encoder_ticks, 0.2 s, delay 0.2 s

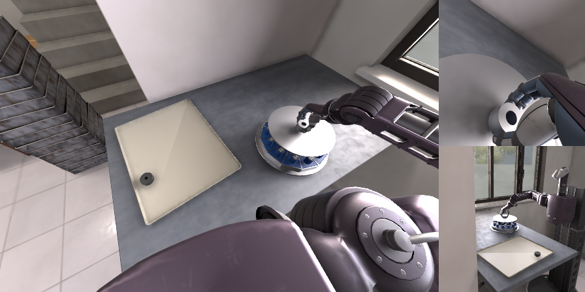R joints 96 112 -98 133 60 -63 48, 330 -415 119, 0 -1 -100, 94 -34 1, 31, tips 13 18 105, 20 61 105, 5 60 105, -9 36 47, -18 35 43. Torso joints 621. Base. Head -20 57. Camera 115 -28 509, 51 -18 -84, -34 -94 0
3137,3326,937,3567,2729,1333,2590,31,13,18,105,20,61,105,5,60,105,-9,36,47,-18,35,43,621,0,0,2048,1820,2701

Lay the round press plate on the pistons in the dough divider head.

3118,3322,887,3560,2673,1382,2620,16,15,39,98,19,49,103,5,50,102,-9,36,47,-18,35,42,622,0,0,2048,1820,2701
